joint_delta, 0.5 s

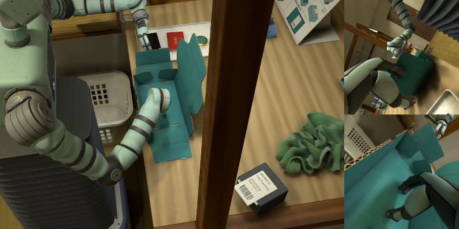R joints 34 12 -39 93 64 -81 -13, 432 42 816, 18 -1 -98, 12 99 1, 49, tips 13 9 105, 18 71 105, 3 70 105. L joints 10 50 -3 92 144 -91 -70, 409 290 891, 25 -48 -84, 8 87 -48, 48, tips 11 -9 103, 20 -68 108, 3 -72 105. Torso joints 274. Base. Camera 309 -953 2082, 9 60 -79, 99 -17 -1

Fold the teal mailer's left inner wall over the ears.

R493499501489497519481499t503502500i500501501m500500500 L521458473559464555537501t502500502i498498498m500502501 B500500500
